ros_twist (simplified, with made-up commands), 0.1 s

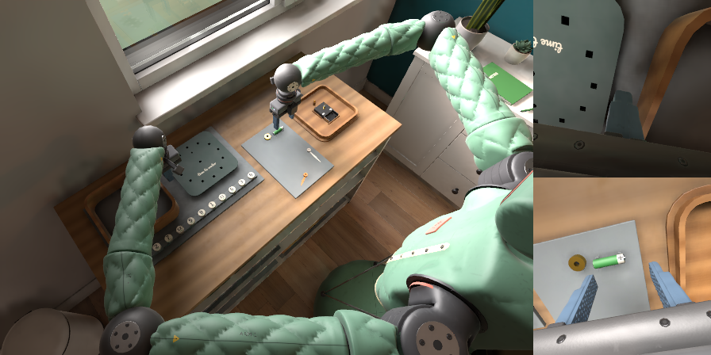R 753 -135 67, -1 0 -100, -8 -100 0, 68. L 874 311 59, 0 0 -100, 8 100 0, 0. Base. Camera 302 453 968, 32 -36 -88, -73 -69 1

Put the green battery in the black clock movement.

right_twist: {linear: {x: 0.018, y: 0.040, z: -0.055}, angular: {x: 0.00, y: 0.00, z: 0.00}}
right_gripper: {position: 0.068}
left_twist: {linear: {x: 0.000, y: 0.000, z: 0.000}, angular: {x: 0.00, y: 0.00, z: 0.00}}
left_gripper: {position: 0.000}
cmd_vel: {linear: {x: 0.000, y: 0.000}, angular: {z: 0.00}}
